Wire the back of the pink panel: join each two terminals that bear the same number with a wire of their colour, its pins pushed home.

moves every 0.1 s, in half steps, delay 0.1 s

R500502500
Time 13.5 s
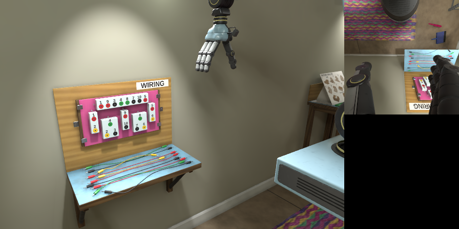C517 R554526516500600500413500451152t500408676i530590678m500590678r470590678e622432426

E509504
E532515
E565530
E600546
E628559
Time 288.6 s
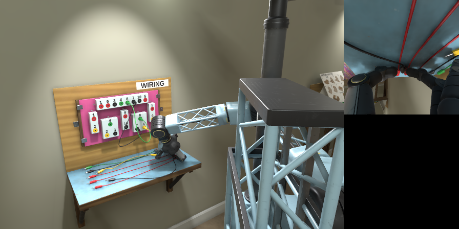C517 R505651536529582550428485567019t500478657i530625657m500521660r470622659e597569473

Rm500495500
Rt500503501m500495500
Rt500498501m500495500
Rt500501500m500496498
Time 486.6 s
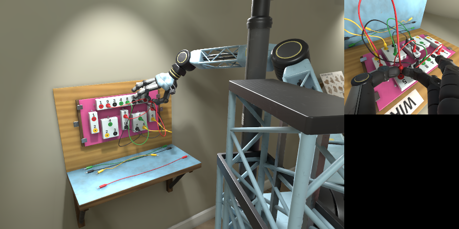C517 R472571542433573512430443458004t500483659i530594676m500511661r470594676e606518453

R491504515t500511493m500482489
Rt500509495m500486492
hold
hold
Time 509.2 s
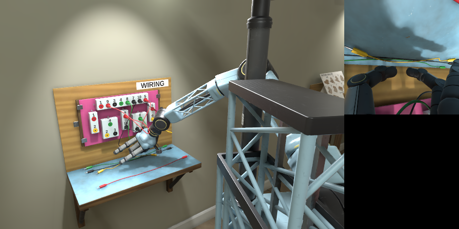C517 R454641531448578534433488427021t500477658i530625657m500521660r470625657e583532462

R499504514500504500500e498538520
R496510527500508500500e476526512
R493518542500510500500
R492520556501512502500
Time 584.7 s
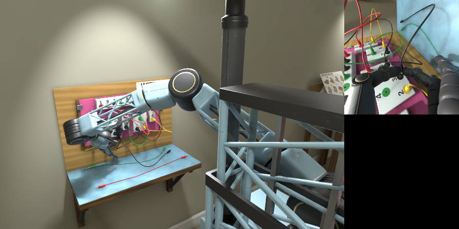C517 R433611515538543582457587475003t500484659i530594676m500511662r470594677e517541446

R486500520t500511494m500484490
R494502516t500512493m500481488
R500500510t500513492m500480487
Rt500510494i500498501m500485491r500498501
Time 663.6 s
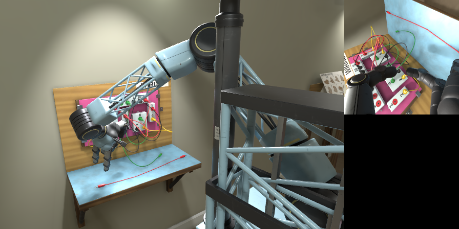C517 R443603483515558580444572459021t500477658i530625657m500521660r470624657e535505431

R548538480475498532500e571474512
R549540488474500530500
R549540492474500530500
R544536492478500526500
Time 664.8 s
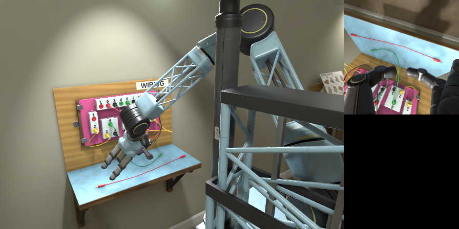C517 R459617476486579559424529442021t500477658i530625657m500521660r470624657e565494434

R500502500
R500502498 B500500498
R498502496 B500500496
B500500494
R498502496500498500500 B500500492
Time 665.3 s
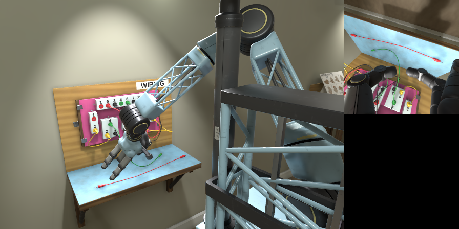C517 R459618476486579559423529443021t500477658i530625657m500521660r470624657e564495434

R495502494 B500500490
R491500491500498500500 B501500488
R489500487500496500500 B501500486
R486502485 B501500485
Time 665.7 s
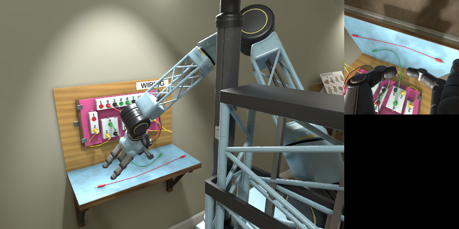C517 R460618477487579559423529444021t500477658i530625657m500521660r470624657e565495434

R484502482500496500500e481508506 B501500483
R479502479500494500500 B501500482
R479502477500494502500 B500500481
R474502474500494502500 B500500481
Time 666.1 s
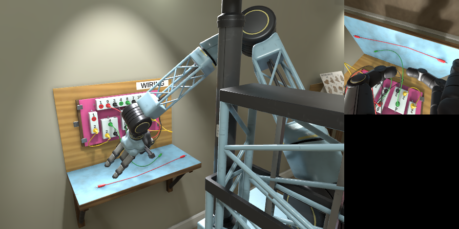C517 R462617479488579560422530445021t500477658i530625657m500521660r470624657e567495435

R471500471500492500500 B499500480
R468500469500492500500 B499500480
R465502466500492500500 B499500479
R463502463498490500500 B499500478
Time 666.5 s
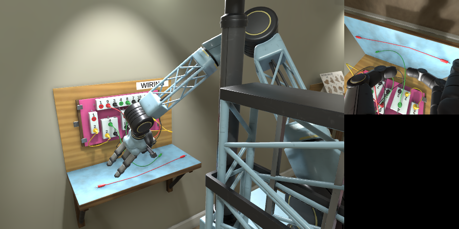C517 R464617480488579560422529445021t500477658i530625657m500521660r470624657e568496435

R465502465498490500500 B499500476
R464500464500490500500e468512504 B500500476
R461500463500490500500e466514505 B501500476
R459500460501490502500e464512504 B501500476
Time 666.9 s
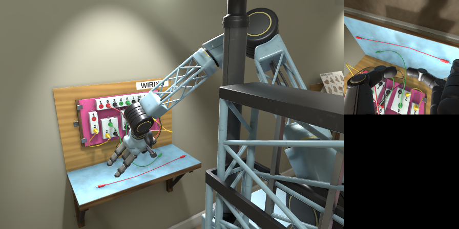C517 R464618480488579560422530445021t500477658i530625657m500521660r470624657e569497436

R460502458501490502500 B501499475
R458502457500490500500 B501499475
R462502463500490500500 B500499474
R460500461500490500500 B499499473
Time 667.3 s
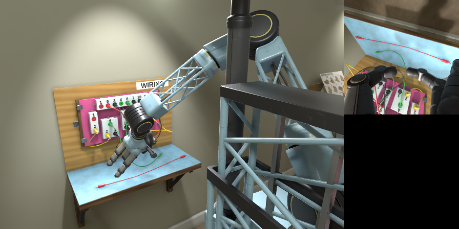C517 R464618480488579560421529446021t500477658i530625657m500521660r470624657e571498437

R461500460500490500500 B499499473
R460500460498490501500 B499499473
R458502459498490501500e464516507 B500499474
R458502460501490502500e464516508 B500499475
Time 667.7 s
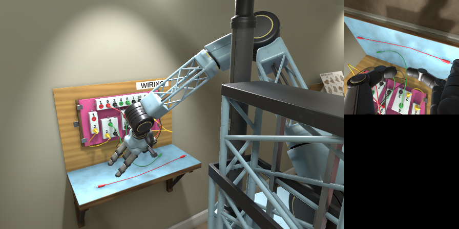C517 R465617480489579560421530446021t500477658i530625657m500521660r470624657e571499436

R459502460501490502500 B500499476
R460500460500490500500 B499499477
R461500460500490500500 B500499478
R461502462500490500500 B500499479
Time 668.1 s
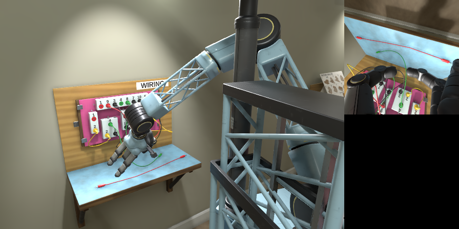C517 R464617480488579560421529446021t500477658i530625657m500521660r470624657e572500437

R464502465500490500500 B500499480
R465502467498492501500 B500499481
R469500467498492501500 B500499483
R472500470500492500500e469514507 B500500485
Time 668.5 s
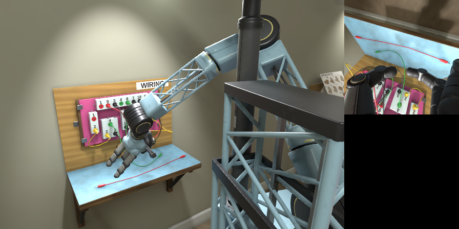C517 R463618480488579560422529445021t500477658i530625657m500521660r470624657e572501437

R472500471500492500500 B499500486
R474502474501494502500 B500500487
R477500477501494502500 B500500488
R481502479500494500500 B500500490
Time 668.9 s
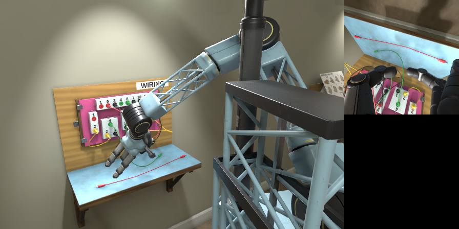C517 R462618478487579560422529445021t500477658i530625657m500521660r470624657e572502438

R482500481498494501500 B500500492
R483502483 B500500494
R488500486500496500500 B500500496
R489502488
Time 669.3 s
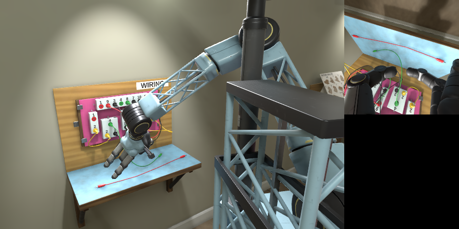C517 R461618477486579559423529444021t500477658i530625657m500521660r470624657e572502437

R494500492
R495500494
R496500495500498500500
hold
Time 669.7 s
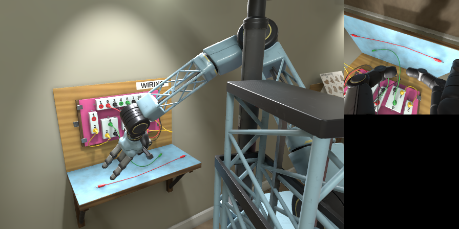C517 R459618476486579559423529443021t500477658i530625657m500521660r470624657e571503437

hold
hold
R511506505500502503500t500499500m500501500
R524512510496506505500t500496500m500504500
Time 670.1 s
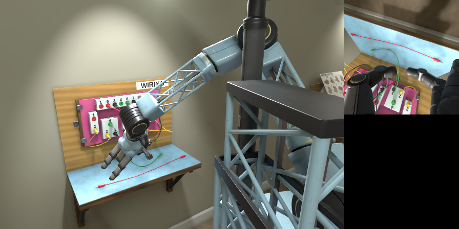C517 R459618476486579559424529442021t500477658i530625657m500521660r470624657e570503437

R545520522494510509500
R562526532492516513500
R580536543490520517500e548510519
R589542549490522520500m500501500e559514524
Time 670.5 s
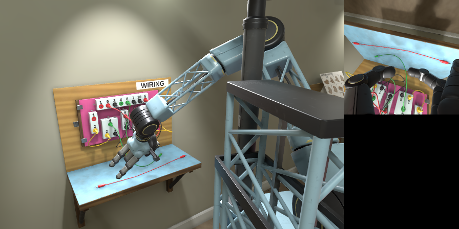C517 R468622480485581557417521448028t500473658i530625657m500525660r470624657e576502438

R590544553488522521500e562516524
R582542556490522520500e559520524
R571540565491518519500e551528530
R557538572493514517500
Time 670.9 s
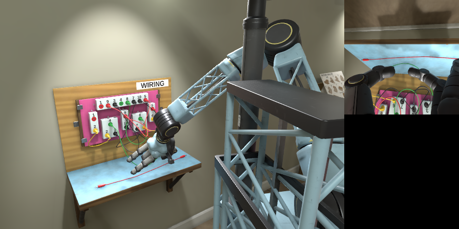C517 R485630491482583554408506461029t500472658i530625657m500525660r470624657e591504442

R543534580494510516500
R532534583493508515500
R526532585495508513500
R519530585497508512500e519552540
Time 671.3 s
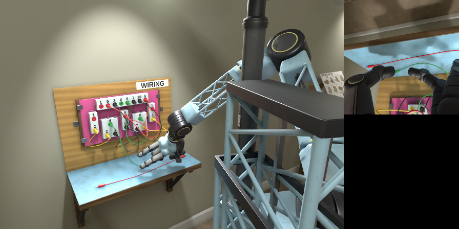C517 R493637507477583551406494468030t500472658i530625657m500525660r470624657e601511448

R502524582498506511500e508554541
R486520579497502510500
R465514574
R453512571501500504500
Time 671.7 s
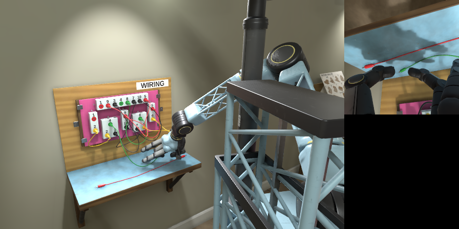C517 R493642524473583549405486471030t500472658i530625657m500525660r470624657e605521456

R449510563
R455506554e455544530
R465504537501500502500
R478502524
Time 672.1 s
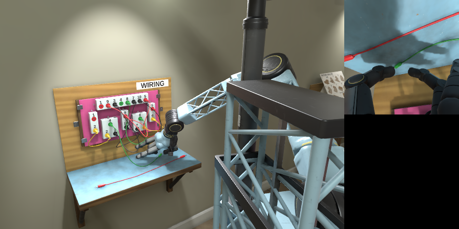C517 R483644537472582550405485471030t500472658i530625657m500525660r470624657e598530462

hold
R498500501
hold
hold
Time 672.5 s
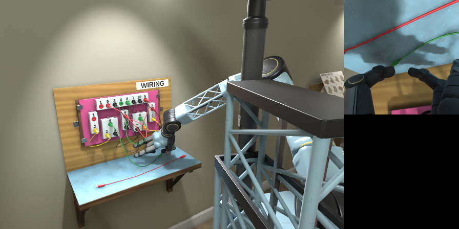C517 R481644539472582550405485471030t500472658i530625657m500525660r470624657e596533464

hold
R507500493t500502500m500498499
R513500483500498500500t500501500m500499499
R525500470501496502500t500505499i500498502m500493497r500497502
R535500455503494500500t500501500i500499500m500499500r500501500
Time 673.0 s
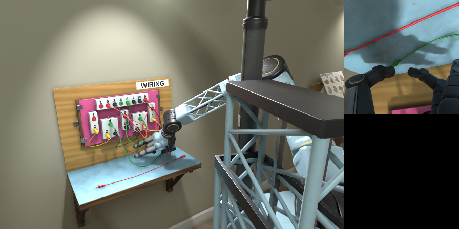C517 R482644537471582550406485471028t500473658i530625657m500525660r470624657e597532463

R542502435503490500500m500499500r500501499e529470479
R544500421503488500500t500506498i500498501m500491497r500498502e534466475
R537500414503484500500t500500501i500504497m500500501r500501500e531468475
R521498416504482499500t500501500m500498500e519472479
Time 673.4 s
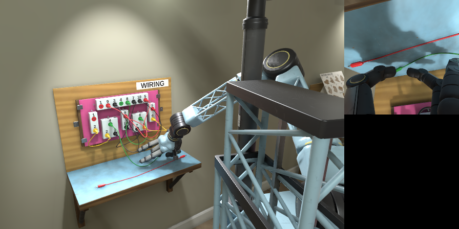C517 R489644525468581550408485465021t500476657i530619662m500521659r470624658e605525458

R497498431504482499500t500499501m500504502
R475496451504484499500i500505496m500502501
R453496479504486499500
R441496503503488500500i500502498
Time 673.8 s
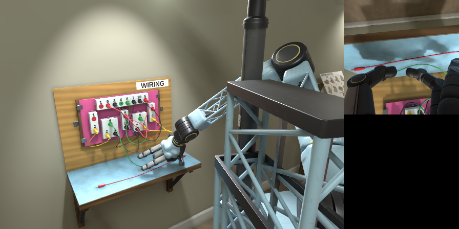C517 R489643511462579549413487453020t500477658i530623659m500520659r470625657e609521455

R443496524
R453494531500496500500
R469496529
R482498520
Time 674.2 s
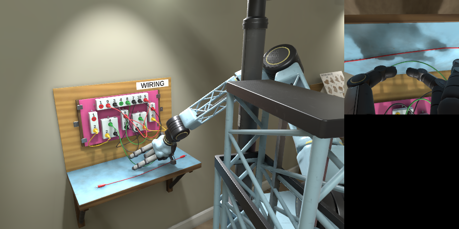C517 R478642514460578547415488448021t500477658i530625657m500521660r470625657e601523457

R495500511
hold
R503500500
hold
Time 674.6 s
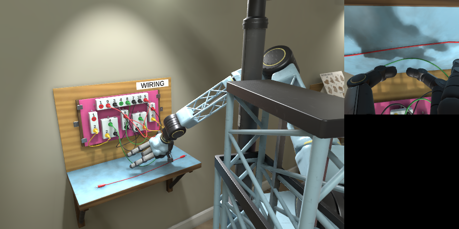C517 R475641517460578547416488448021t500477658i530625657m500521660r470625657e599524458

R501502502
R494508509
R486514518
R474520529
R467524533
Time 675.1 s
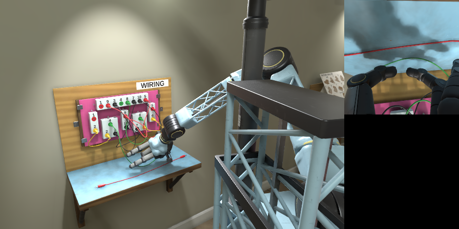C517 R474643519460578547415488448021t500477658i530625657m500521660r470625657e597525459

R471530531e460544526
R481532521e470542524
R494528509
R503522498
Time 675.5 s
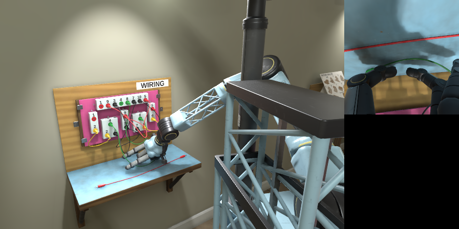C517 R468648525460579547416488448021t500477658i530625657m500521660r470625657e592533464

R511514485501508502500
R519508472500518500500
R525506460500528500500
R529506455500536500500
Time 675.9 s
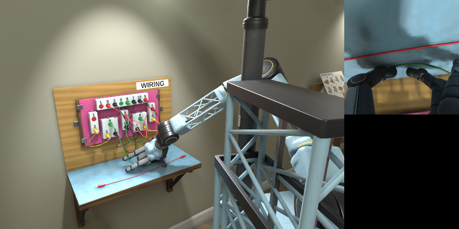C517 R469651523462578549413488452020t500477657i530625657m500521660r470625657e592534464

R529502455500538500500
R525496460500534500500
R517482476500524500500t500499501
R507464493500512500500t500499501
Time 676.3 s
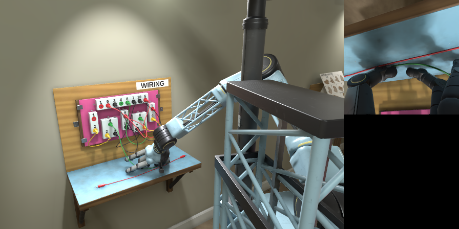C517 R475650514475578557404488474020t500477657i530625657m500521660r470625657e588530462

R502440499e493468480
R505426496500502500500e501460474
R505432494e501462474
R504448495e498472480
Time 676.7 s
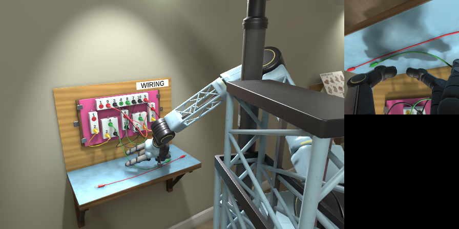C517 R476640513478578559403488480021t500477658i530625657m500521660r470625657e589523458

R504472499
R503490500
hold
hold
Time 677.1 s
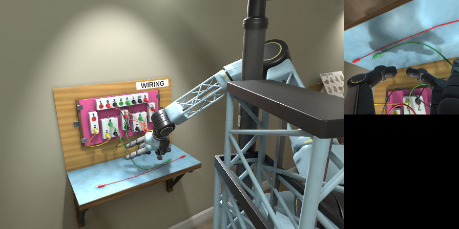C517 R476632512478578559403488480021t500477658i530625657m500521660r470625657e591519455

hold
hold
R511500495
R522498489
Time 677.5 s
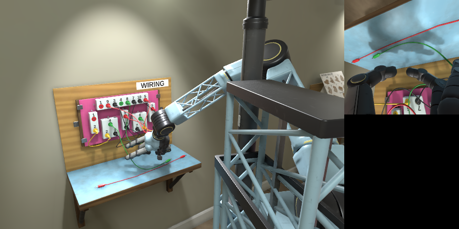C517 R476633512478578559403488480021t500477658i530625657m500521660r470625657e591519455

R539496482500502500500
R554498479498504501500
R573498472498506501500
R591500469498510501500e540472474
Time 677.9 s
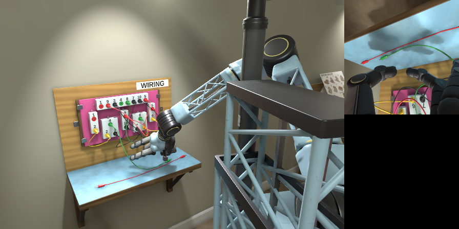C517 R484632509479578559403487482021t500477658i530625657m500521660r470625657e595515452

R599506473498514501500e541476475
R602516484497518500500e536484482
R596528497497524500500
R586536507496528501500
